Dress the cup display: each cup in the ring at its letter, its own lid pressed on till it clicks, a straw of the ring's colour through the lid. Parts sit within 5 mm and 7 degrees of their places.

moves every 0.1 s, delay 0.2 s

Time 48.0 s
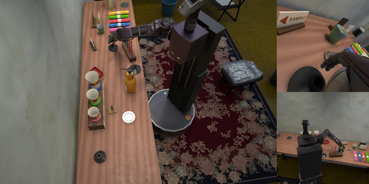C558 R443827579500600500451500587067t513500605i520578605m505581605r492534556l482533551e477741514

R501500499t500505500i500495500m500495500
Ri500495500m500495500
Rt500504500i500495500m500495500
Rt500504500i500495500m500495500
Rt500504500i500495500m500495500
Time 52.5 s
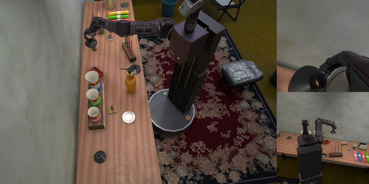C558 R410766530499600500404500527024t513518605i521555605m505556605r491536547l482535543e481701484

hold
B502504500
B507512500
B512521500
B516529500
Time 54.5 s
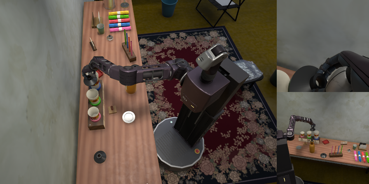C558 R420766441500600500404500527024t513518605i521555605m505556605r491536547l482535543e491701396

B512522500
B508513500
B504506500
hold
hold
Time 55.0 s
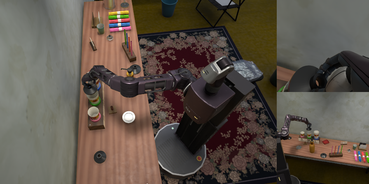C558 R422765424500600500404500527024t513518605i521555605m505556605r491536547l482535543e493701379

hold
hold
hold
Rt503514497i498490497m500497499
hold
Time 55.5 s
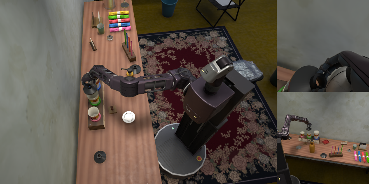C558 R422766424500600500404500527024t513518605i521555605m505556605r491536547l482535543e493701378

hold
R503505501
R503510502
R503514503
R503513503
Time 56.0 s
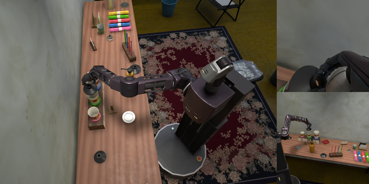C558 R422766424500600500404500527024t513518605i520555605m506556605r491536547l482535543e493701378

hold
hold
hold
R501506500499500501500
R501513500498500501500
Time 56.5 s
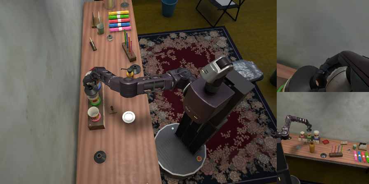C558 R423771425500600500404500527024t513518605i520555605m506556605r491536547l482535543e492704379

R500520500498500501500
R500521500498500501500
R501519500
R502515500499500501500
R502512499
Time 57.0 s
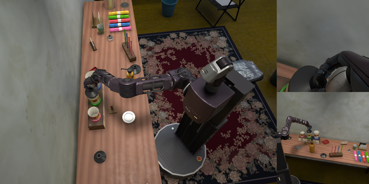C558 R422778425499600497404499527024t513518605i520555605m506556605r491536547l482535543e490707381

R501510499
R501507500
hold
hold
hold
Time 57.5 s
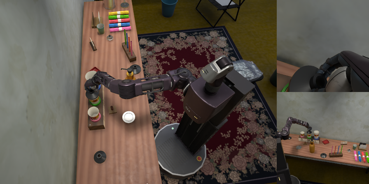C558 R422783425498600497404499527024t513518605i520555605m506556605r491536547l482535543e490711382

R502505500
R502509500
R502512500t502514497
R501515500t502516496i498489496m500496499
R501517500t502518495i498488496m500495499
R501519500t501519495i498490498m499492498
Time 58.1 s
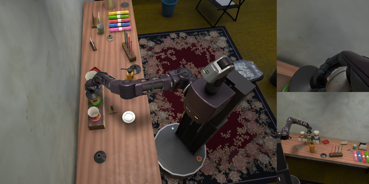C558 R422784425497600497404498527024t513519604i520555605m506556604r491536547l482535543e489712382

R501520500
hold
Rt501514497i499492498m500494499
Rt501508499i500495499m500497500r500499501l501500501
Rr500499503l501499502
R501514500t500504499i500497499m500498500r500500501l500500501
R500504500t499500500i499499500m500499500r500501499l499500499
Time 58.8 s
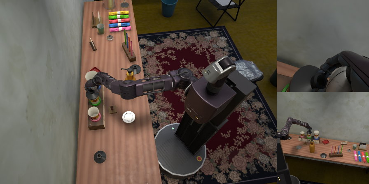C558 R422784425496600497404497527024t513519604i520556605m505556604r491536547l482535543e489713382

R500499500t500497500i499501500m500502500l500500499
Rt500496500i499504500m500504500l500500499
R503499500t500490500i500514500m500511501r500499501l500500501
R503499499t500484500i500519500m500517501r500499504
R502495499t500489500i500515500m500514501r500498505l501498505
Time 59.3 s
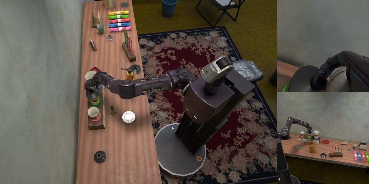C558 R422784425498600497404499527029t512516604i520558605m505558604r492536547l481535543e489712382

R501488499r500499503l501499503
R502479497500499500500m500503500r500500502
R503471492500498500500r500500502l500500501
R505473479501495500500
R508484461501493500500r500500502l500500501
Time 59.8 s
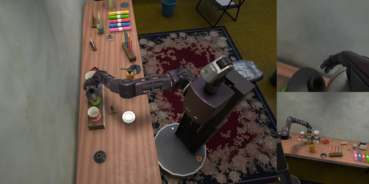C558 R422779425498600497404499526060t512503604i520576605m505575605r492534552l482533547e490709381

R510498448501491500500l500500501
R510510443500489500500r500500501l500500501
R510517445500488500500l500500501
R510522446500487500500r500499501e513501478
R511524447501487500500l501500501e510493487
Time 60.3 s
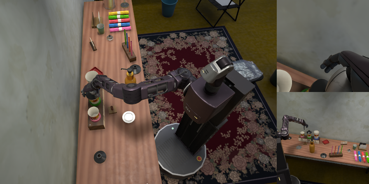C558 R425773406498600498401498514060t512503604i520576605m505575605r492534554l482533548e497703368

R510525447501486500500e506491494
R510526447500485500500e504493497
R510527447500485500500e501498499
R510528448500486499500e500500501
R510528448501486499500e499506499
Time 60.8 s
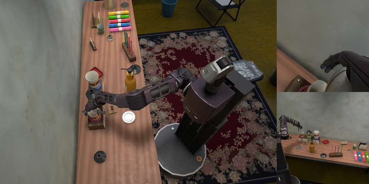C558 R429784382499600498400499493060t512503604i520576605m505575605r492534555l482533550e501703361

R509528449501486500500
R509528449500487500500
R510529449500488500500
R510529450500488500500i500499500
R510529452500490500500
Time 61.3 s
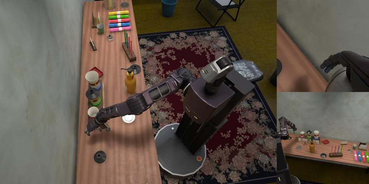C558 R433797357500600500405500469060t512503604i520576605m505575605r492534555l482533550e502709358

R509526456500492501500
R507522463500494501500
R505516472500496500500
R503510483500497500500
R502505493
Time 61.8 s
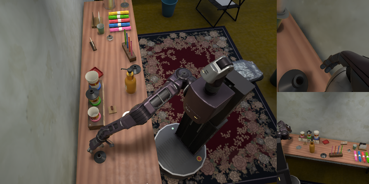C558 R438812332500600500412500453060t512503604i520575605m505575605r492534555l482533550e506724353

R501501498
hold
hold
R501509500t500507501i500496500m500495501
R500518500
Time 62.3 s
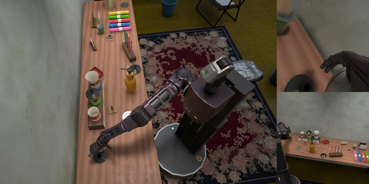C558 R438814327500600500413500451060t512503604i520575605m505575605r492534555l482533550e506728352

R500528500i500496500m500495500
R499531500t500504500i500495500m500495500
R500529500m500495500
R500522499t500503500i500495500m500495500
R500513499t500504500i500495500m500495500
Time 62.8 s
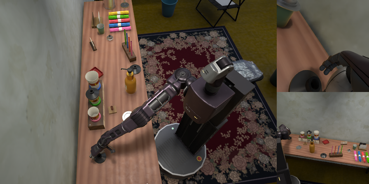C558 R438825328500600501413501450046t513510605i519569605m505568605r492534555l482533550e505737356

Rt500504500i500495500m500494500
Rt500504500i500495500m500495500
Rt500505500i500495500m500495500
Rt500505500i500495500m500494500
Rt500505500i500495500m500494500
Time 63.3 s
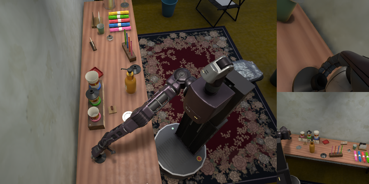C558 R438829327500600500413500451033t513515605i519562605m505560605r492534555l482533550e506745358

Rt500502500i500495500m500497500
Rt500500499i500494500m500500499
Rt500503499i500499500m500498499
Rt501511498i500497499m500495498r500500499
Rt501518496i499495498m500492497r500500497l500500498
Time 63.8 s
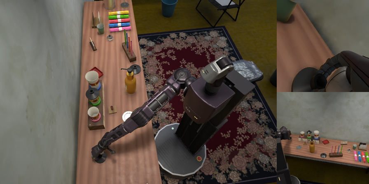C558 R438829327500600500413500451027t513517605i520556606m505557606r492534555l482533550e506745358

Rt501516497m500493498
Ri499493498m499492498
Rr500500498l501500498
Rr500500498
Rt501515496m500492497r500500498l500500498
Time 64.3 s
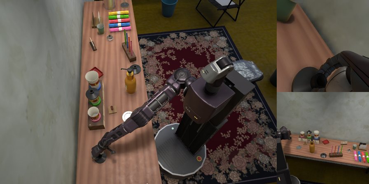C558 R438829327500600500413500451024t513519605i520556605m505556606r492533553l482533548e506745358

Rt501516496r500500498l500500498
R500501499r500500498
Ri499492498r500500498l500500498
Rt501517496r500501498l500501498
Rm500491497
hold
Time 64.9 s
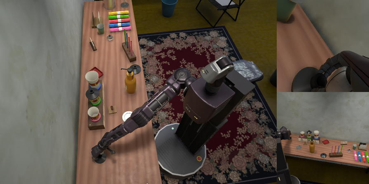C558 R438829327500600500413500451024t513519605i520556605m505555605r492533549l482533544e506745359

Rt501518495r499501499l500501499
R500496500m500491496
R500489500t501519495i499492497r500501499
R500478500i499491497r500501500
R501467500499498500500
R501456504500496500500
R500448509500493500500
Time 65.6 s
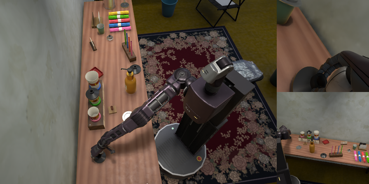C558 R437827327500600500413500451023t513519605i520556605m505555605r492535547l482535542e505740357

R499445516500492500500
R497446525500490500500
R496452533501489500500e493452514
R495457541501488500500e488455524
R494464546500488499500e489467524
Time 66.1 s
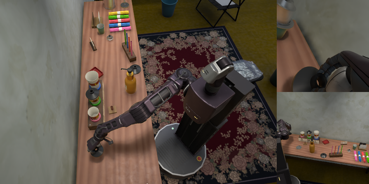C558 R436801333499600500419499441023t513519605i520556605m505555605r492535547l482535542e505716353

R493471551500488499500e491484518
R493477554500488499500e490492519
R493481555500488500500
R492486557500489500500
R491489558501490500500
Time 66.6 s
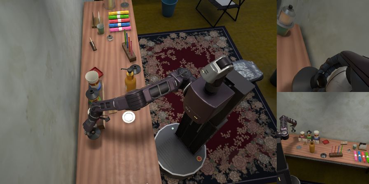C558 R432784356500600500433500426023t513519605i520556605m505555605r492535547l482535542e499703363

R492491556501491500500
R493493551500492500500
R495496543500494500500
R496498532
R498499519
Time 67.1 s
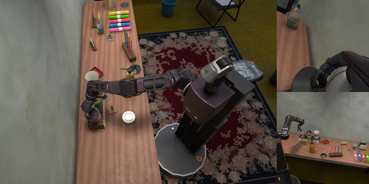C558 R428778383500600500446500416023t513519605i520556605m505555605r492535547l482535542e491703381

R500499508500499500500
hold
Rt502519495m499490496r500501499
hold
R502502500
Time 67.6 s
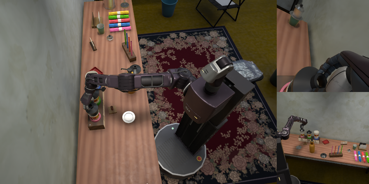C558 R426777393500600500449500414023t513519605i520556605m505555605r492535547l482535542e489705389

R501506499501500501500
R501512499502500502500
R501518498502500502500
R501521499502500502500
R501520499
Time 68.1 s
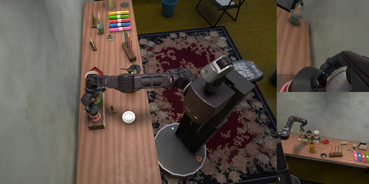C558 R426779393499600501449501414023t513519605i520556605m505555605r492536547l482535542e489706388

R501515500
R501512500e500510498
R501510500e499511498
R502507499e500507497
hold
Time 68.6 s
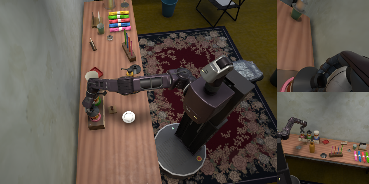C558 R426788393498600503449501414023t513519605i520556605m505555605r492536547l482535542e488712388

hold
hold
R501501500
R501503500
R501507500
R502511500
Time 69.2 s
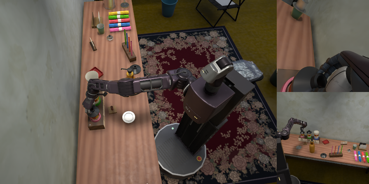C558 R426789392497600503449501414023t513519605i520556605m505555605r492536547l482535542e488714387

R502514500
R502517500
R501519500
R501520500e500513498
R502520501t501515497i499496500m501495500r500500501l500500501
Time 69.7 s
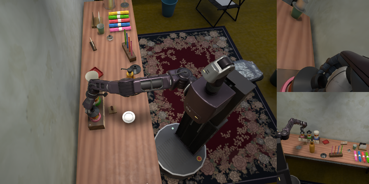C558 R426790392496600502449500414023t512518605i520555604m504554603r492536547l482535542e488716387

Rt501510498i500498500m501497501r500499502l500499502
hold
Rr500499503l501499502
R502518501m501498501r500500502
R502509501t501505500i500504501m501504502r500500502l500500502
